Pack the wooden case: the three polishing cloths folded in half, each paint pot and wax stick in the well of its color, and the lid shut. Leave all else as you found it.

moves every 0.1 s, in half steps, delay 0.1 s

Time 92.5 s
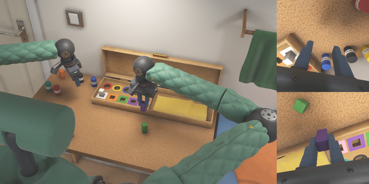C541 R504744507500600500408500540021e601691430 L421745546509599513442494581041e297684493

R480494539500492500500 L456496505505464494500
R480496539502492501500 L456494505505464494500
R479496542502492501500 L456494505502464493500
R481496541500494500500 L456494505502464493500e475504480
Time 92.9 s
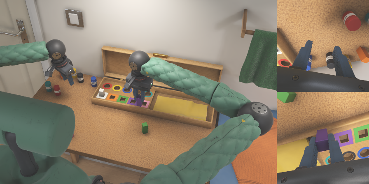C541 R499744516500600500406500535021e596691437 L411745548509598518423495564041e289686487

R480496539500494500500 L456496505503464495503e475502480
R482500537502494499500 L456496505505464494500e477500480
R483506534502494499500 L456500505505466494500e480510481
R486508529500494500500 L462510505503470495500e483510484
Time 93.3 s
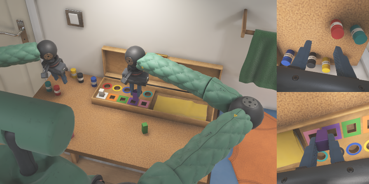C541 R495744525500600500405500530021e590692443 L402745550509597523409498542044e283686481

R490516522e478510525 L470530503501478498500e490516493
R495526512500498500500 L482550501502488499500
R496526507 L493558498500494500500
R498528501 L499558496500498500500
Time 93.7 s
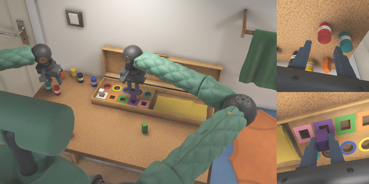C541 R493747529500600500404500528021e588692445 L396750551507597525404500529044e280688479

R500516500 L499538498
R501506498 L501518498
hold
L501496498
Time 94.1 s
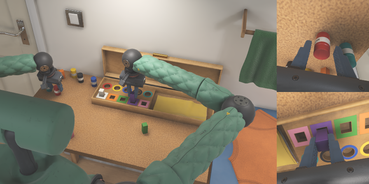C541 R492752530501600500404500528021e587695446 L396760550507597525404500528044e280691479

hold
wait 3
L504494499
hold
hold
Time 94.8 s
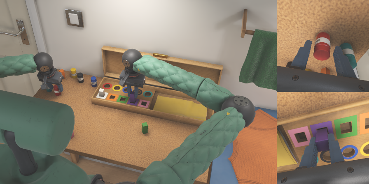C541 R492752530501600500404500528021e587695446 L396760551507597525404500528044e280692479

hold
R499498498
R500500500
R502502499
R502504499
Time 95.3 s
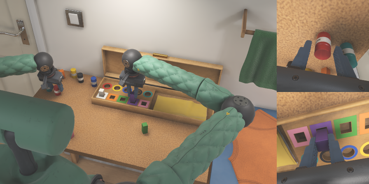C541 R492753530501600500404500528021e587695446 L396760551507597525404500528044e281691479

R501504498
R501504498
R501506498
R501508498
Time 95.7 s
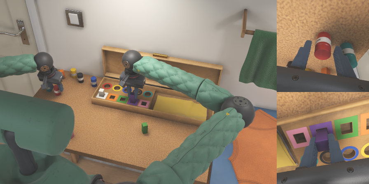C541 R492754530500600500404500528021e587696446 L396760551507597525404500528044e281691479

R501508498
R501508498
R501508498
R501506498
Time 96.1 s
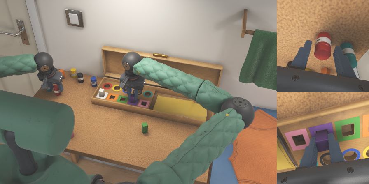C541 R492756530500600500404500528021e587697446 L396760551507597525404500528044e281691479

R501504498
R501504498
hold
hold
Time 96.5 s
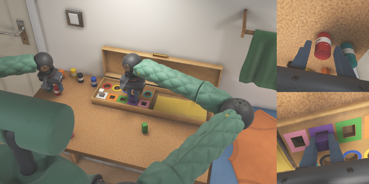C541 R492758530500600500404500528021e587698446 L396760551507597525404500528044e281691479

hold
R501498498500500500511 L501496498500500500496
hold
hold
L501496498500500500496
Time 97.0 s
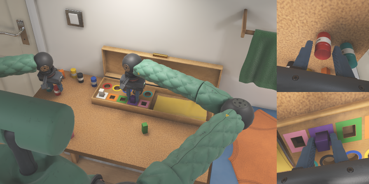C541 R492758530501600500404501528032e587698446 L396760551507597525404500528040e281691479

hold
L501496498500500500496
hold
L501496498500500500496
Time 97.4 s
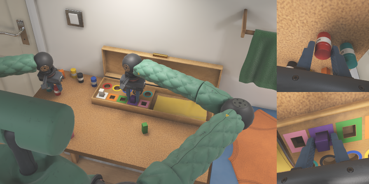C541 R492758530501600500404501528032e587698446 L396760551507597525404500528032e281691479

hold
L501498498500500500496
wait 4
R499482498 L501478498
R501464498501498502500 L501454498
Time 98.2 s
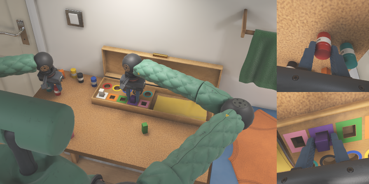C541 R492758530501600500404501528032e587698446 L396760550507597525404500528029e281691479

R502446493 L506430498
R504440486501496502500 L512422499
R509450472500490500500 L529430500
R515466458500484500503 L547450503e542478538
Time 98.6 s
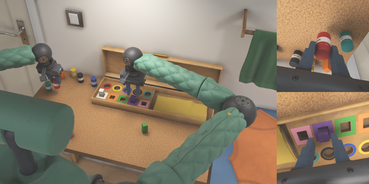C541 R493747527500600500403500524032e589693444 L399745551508597525404500528029e282688480

R520484446500478500500e526494474 L567472508
R521492436500474500500 L580484510
R522494431500472500500 L588492510
R521500429498472501500 L588498508
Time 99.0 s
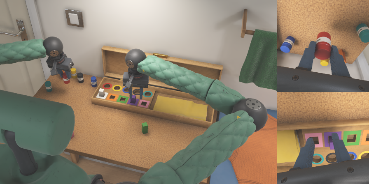C541 R497745517500600501400500509035e595691438 L412741553507597524404500528029e290683488

R522496427498472501500 L592494509502500499500
R523496429500472500503 L590494509
R523498429500472500500 L588496508
R523498429500472500500 L590496509
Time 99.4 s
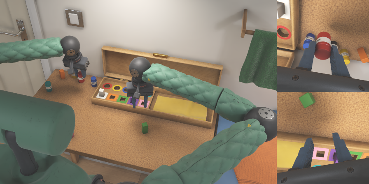C541 R502745501500600501401500486038e604692426 L433741555507597525404500528029e309684501

R521502436498476501500 L590494509e588500545
R519508442498478501500 L588496510e591496542
R514524454500482500500 L579502508
R509540468500488500500 L571514507
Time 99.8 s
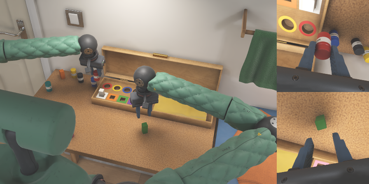C541 R505746490499600500404499471038e609693419 L449741557507597525404500528029e322682507

R503548482 L549528504
R500552492e500522500 L530542502
R499544496e499518502 L513542500
R498528499e495520506 L502532499
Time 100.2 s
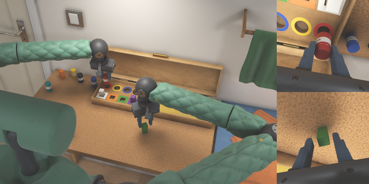C541 R507757487499600500405499468038e610697416 L459748558507597525404500528029e332686511

R498514499e497514505 L498516499
Re494508508
R499498498 L499498498
hold
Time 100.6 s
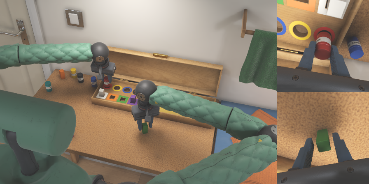C541 R506760487499600500405499468038e611699415 L459752559507597525404500528029e333688512

hold
hold
L496498499
R498496499
hold
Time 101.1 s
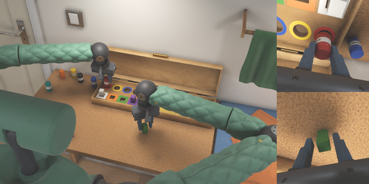C541 R507760487499600500405499468038e611699415 L459752559507597525404500528029e333688511

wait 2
L499498498
L500500500
L500502500
L498504499
